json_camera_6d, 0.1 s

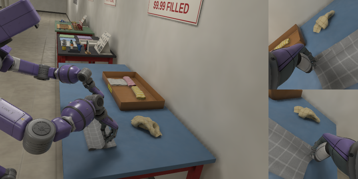R -140 242 1066, -25 91 32, 91 11 39, 0, tips 16 42 123, 22 54 125, 4 49 124, -13 47 122. L -247 109 1360, -25 91 32, -91 -12 -40, 0, tips 15 -42 122, 21 -54 125, 4 -52 124, -12 -49 120. Base. Camera 694, 12 -92 -37
{"right": {"position": [-0.140, 0.242, 1.066], "rotation": [-0.325, -0.388, 0.863, 0.912, 0.113, 0.394], "gripper": 0.000, "thumb": [0.016, 0.042, 0.123], "index": [0.022, 0.054, 0.125], "middle": [0.004, 0.049, 0.124], "ring": [-0.013, 0.047, 0.122]}, "left": {"position": [-0.247, 0.109, 1.360], "rotation": [0.324, 0.388, -0.863, -0.911, -0.117, -0.395], "gripper": 0.000, "thumb": [0.015, -0.042, 0.122], "index": [0.021, -0.054, 0.125], "middle": [0.004, -0.052, 0.124], "ring": [-0.012, -0.049, 0.120]}, "base": [0.000, 0.000, 0.000]}

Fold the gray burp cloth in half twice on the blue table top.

{"right": {"position": [-0.135, 0.246, 1.071], "rotation": [-0.325, -0.388, 0.863, 0.910, 0.121, 0.397], "gripper": 0.000, "thumb": [0.017, 0.056, 0.117], "index": [0.020, 0.045, 0.121], "middle": [0.004, 0.046, 0.123], "ring": [-0.013, 0.047, 0.121]}, "left": {"position": [-0.243, 0.113, 1.365], "rotation": [0.323, 0.389, -0.863, -0.911, -0.118, -0.395], "gripper": 0.000, "thumb": [0.017, -0.053, 0.118], "index": [0.020, -0.044, 0.121], "middle": [0.004, -0.049, 0.123], "ring": [-0.012, -0.049, 0.120]}, "base": [0.000, 0.000, 0.000]}
